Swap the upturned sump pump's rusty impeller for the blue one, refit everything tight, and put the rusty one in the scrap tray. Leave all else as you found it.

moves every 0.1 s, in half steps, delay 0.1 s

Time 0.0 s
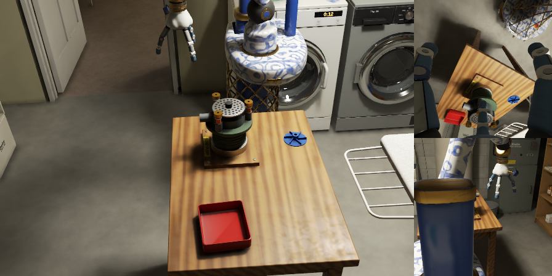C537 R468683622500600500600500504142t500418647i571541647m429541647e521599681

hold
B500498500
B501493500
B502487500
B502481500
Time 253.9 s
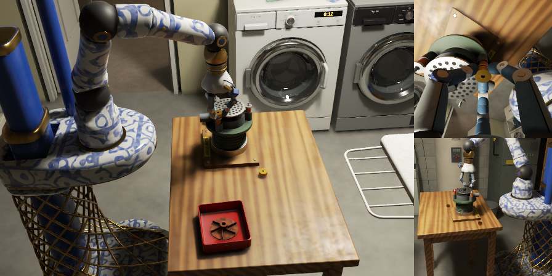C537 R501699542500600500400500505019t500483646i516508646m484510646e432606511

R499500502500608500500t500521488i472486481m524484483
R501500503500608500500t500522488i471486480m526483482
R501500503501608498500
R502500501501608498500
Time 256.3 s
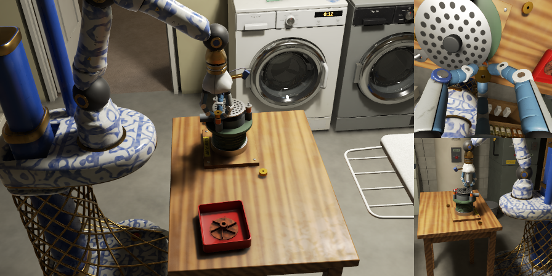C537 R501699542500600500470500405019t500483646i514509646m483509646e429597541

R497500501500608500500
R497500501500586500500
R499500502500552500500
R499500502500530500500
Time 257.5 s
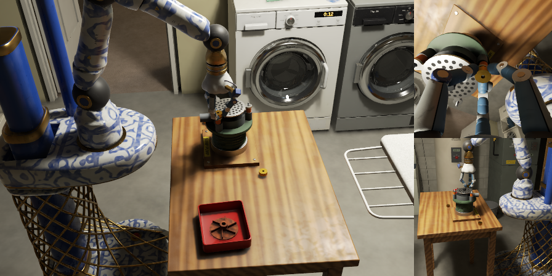C537 R501699542500600500400500490018t500484646i515508646m484510646e429597544

R498502503500508500500
R499502502500508500500i470490481
R498502503502508501500
R498504503501508503500
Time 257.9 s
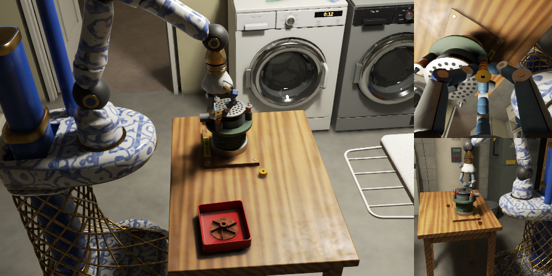C537 R501699542500600500400500498018t500483646i515507646m484510646e429597549

R498504503499508502500e505504529
R498502503500508500500e502502530
R498502503500508500500e503502525
R498504503499508502500i469491481m525481481e505504522
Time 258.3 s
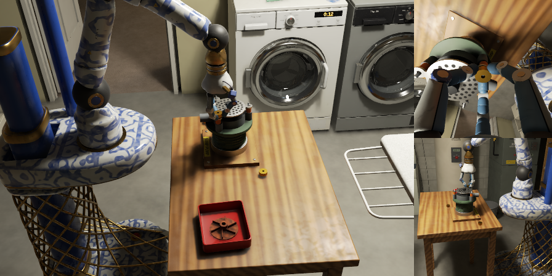C537 R501699542500600500400500505019t500483646i515507646m484510646e429597554

R498504503499508502500e504504519
R498504503502508501500e504504519
R500500500500498500500e499500497
hold
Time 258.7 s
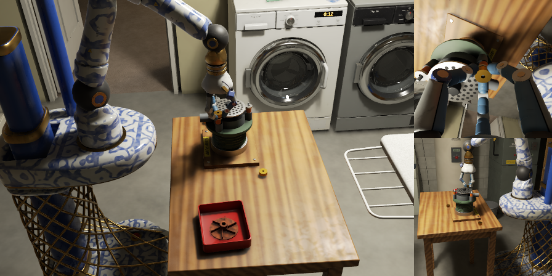C537 R501699542500600500401500511018t500484646i515507646m484510646e430598558

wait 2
R499500502
Rt500517491i476490486m521485486
Rt500507497i490497496m508493496
R499498502t500499500i500501500m500500501
R500498500502502501500t500499500i501501500m499501500
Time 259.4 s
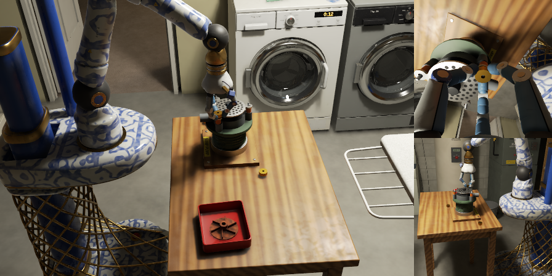C537 R501698542500600500400500509019t500483646i515508646m484510646e430598556

Rt500499500m498501500
R500500500500500500500t500499499i501501499m498501499
R500498500t500495499i504503499m496502499
R500482500t500488500i509507500m492504500
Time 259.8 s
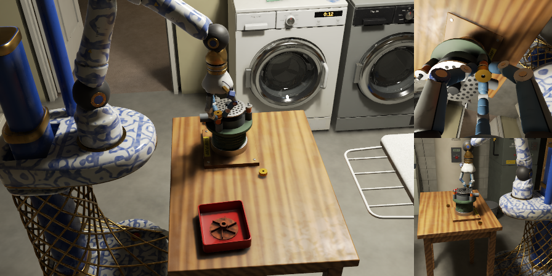C537 R501698542500600500400500509024t500481646i518509647m482511646e430598556

R504466498500498500500t500490501m493503501e490496501
R528466482500476500500i505504501e515506510
R556476467500448500500i502501500
R566502459500422500500
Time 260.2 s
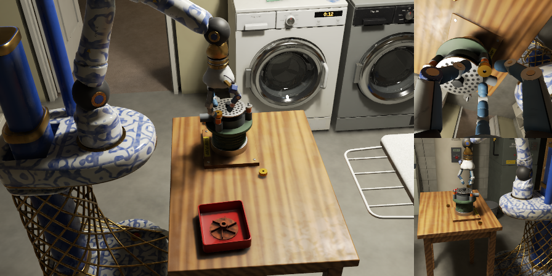C537 R503692540500600500400500501043t500470647i526515647m475514646e430598557

R563524460501402498500
R559538464501392498500
R555546466499390497500
R550552470499390497500
